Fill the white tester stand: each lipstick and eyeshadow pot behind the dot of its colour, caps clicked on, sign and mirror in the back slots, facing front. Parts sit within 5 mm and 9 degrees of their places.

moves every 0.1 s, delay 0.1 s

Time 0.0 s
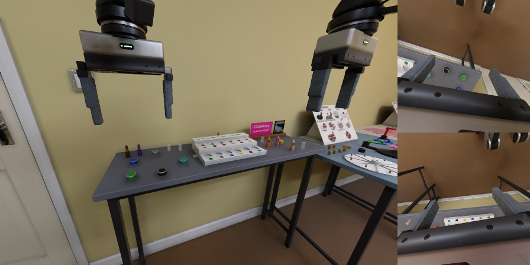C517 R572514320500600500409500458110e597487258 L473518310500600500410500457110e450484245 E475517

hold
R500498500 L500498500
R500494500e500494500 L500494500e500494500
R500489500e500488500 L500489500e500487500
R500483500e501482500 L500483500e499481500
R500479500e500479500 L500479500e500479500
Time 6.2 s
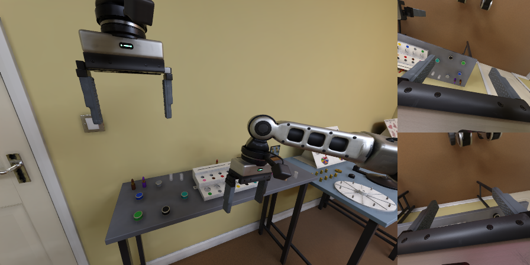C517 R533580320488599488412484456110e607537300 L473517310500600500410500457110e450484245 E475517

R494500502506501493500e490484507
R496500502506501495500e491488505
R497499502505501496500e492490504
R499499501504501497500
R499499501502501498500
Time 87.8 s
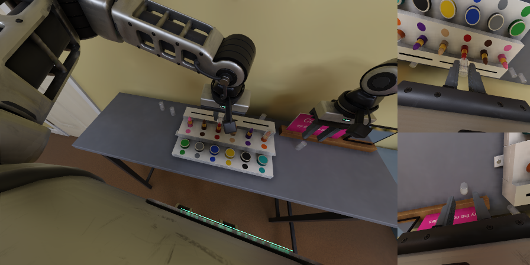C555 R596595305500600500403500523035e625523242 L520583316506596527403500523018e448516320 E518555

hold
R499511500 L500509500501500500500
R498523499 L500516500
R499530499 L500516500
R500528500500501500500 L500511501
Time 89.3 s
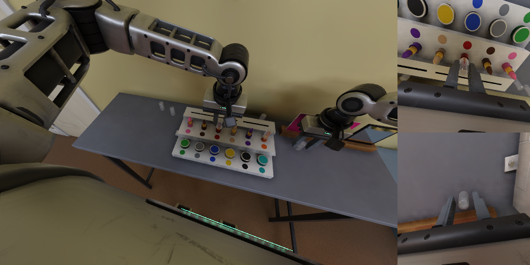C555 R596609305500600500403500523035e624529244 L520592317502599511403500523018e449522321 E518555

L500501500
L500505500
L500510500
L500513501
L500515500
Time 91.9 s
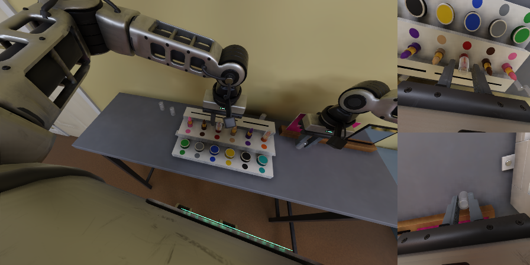C555 R595606305500600501403500524019e624527244 L520591317502599510403500523034e449522321 E518555

R466461503503500499500e496484506 L484461509498500501500
R458465504504500499500e492484513 L469483520498500501500
R454470504504500499500e489485518 L458503528498500500500
R452473504504500499500e485484522 L454511530498500500500
R451476504504500499500 L454513529498500501500
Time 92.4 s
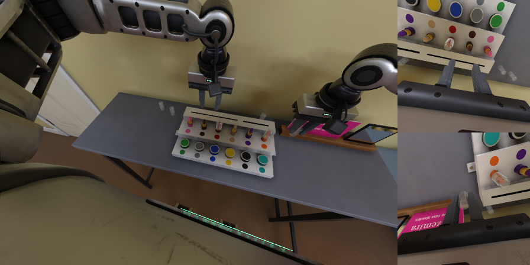C555 R577587307502600508403500524019e621518248 L508578325502600507403500523034e435517318 E518555

R450479504504499499500 L455513529498500501500
R451487505504499500500 L455512530e468507488
R454500504504500500500 L454513530499500501500e470505487
R466511503503500500500 L454513529498500501500e473507487
R482516502502500500500 L454512529e478506488
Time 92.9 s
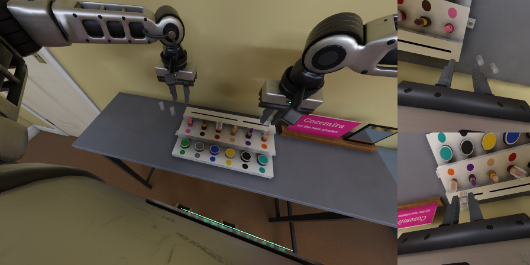C555 R551579309504599516403500523019e609512263 L484585340501600504403500523034e416522312 E518555

R495513501 L456512529499500501500
R500506500501500500500 L459512527499500501500
L468514521
R500500500 L482515512499500500500
L493512505
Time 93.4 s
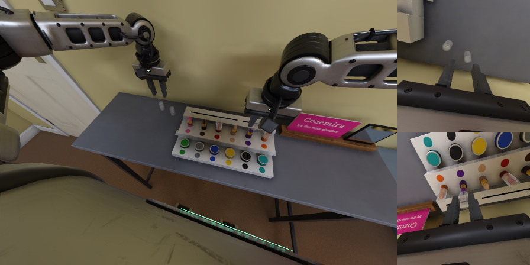C555 R546584310504598518403500523019e606514267 L461591354500600501403500523034e407525307 E518555

L499506501
hold
hold
hold
hold
R500508500 L501511500
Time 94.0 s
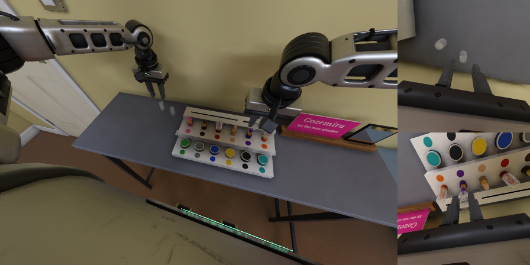C555 R546584309504598518403500523019e606514267 L460595356500600500403500523034e407526307 E518555

R500515500 L501523501
R500515500 L501530501
R500511501500501500500 L501528500
R500507501 L500520499
R501504502499500500500 L499512500
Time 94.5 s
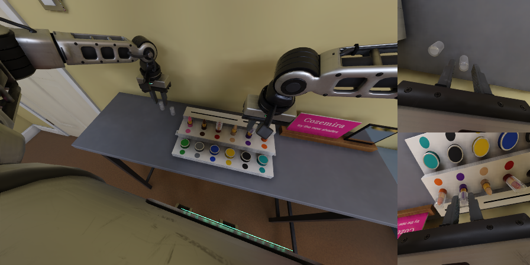C555 R546589310504598518403500524019e606517268 L460605356500600500403500523034e409531308 E518555

R501503503496500501500 L500505500500500500500
R501503503493500502500
R500504502489500503500
R500504500488499503500e494504506 L500500500
R499503500492500502500e496502504
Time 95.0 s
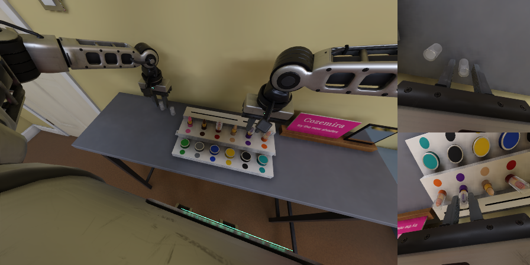C555 R547591311502600508403500524019e605519269 L460609356500600500403500523034e410532309 E518555

R500501500497500501500
hold
hold
hold
R500505500
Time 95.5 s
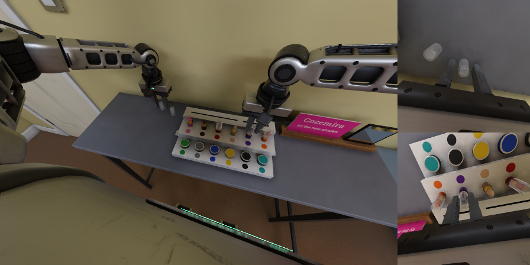C555 R547592311500600500403500523019e604520270 L460609356500600500403500523034e410532309 E518555

R500511500
R500514500
R500514500
R500515500
R501513500
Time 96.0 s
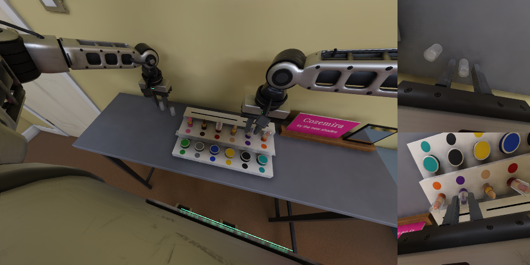C555 R547594311500600501403500524019e604521271 L460609356500600501403500523034e410532309 E518555

R501504500499500500500
R501496500
R500494500
hold
hold
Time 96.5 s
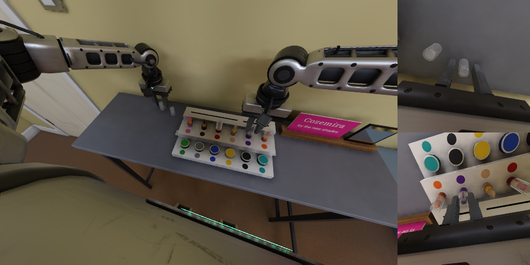C555 R547593311500600500403500524019e604521270 L460609356500600500403500523034e410532309 E518555

hold
R500502500
R500504500
R500504500
R500503500
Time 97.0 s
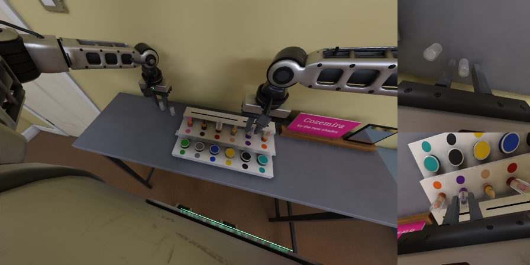C555 R547594311500600500403500524019e604521270 L460609356500600500403500523034e410532309 E518555

hold
hold
R500501500500500500516 L500500500500500500478
hold
hold
hold
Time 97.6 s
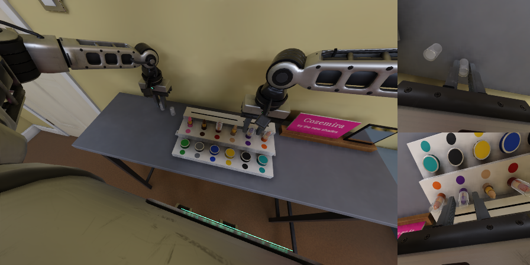C555 R547594311500600500403500524035e604521270 L460609356500600500403500523018e410532309 E518555

R500498500 L500499500
R500491500501500500500e499490499 L501491499
R502482502502500500500e501488497 L504482497501500500490
R508473510504500499500e504486494 L512474488503500500500
R516471519507500498500e505485492 L520470479504500499500
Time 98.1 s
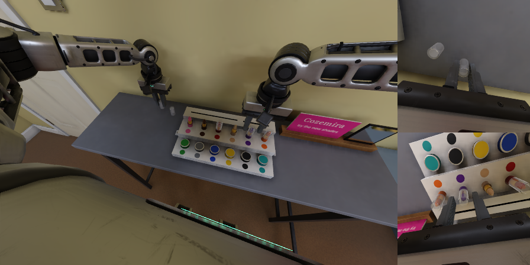C555 R547590311500600502403500524035e604518270 L461605355500600501403500523018e409530308 E518555

R523485528508500498500 L527472473504500499500
R528502535508500498500 L530477470504500499500
R531513538509500498500 L532481468504500499500e507489504
R530515537509500498500 L532481467504500499500
R527516533508500498500 L532481467504500499500
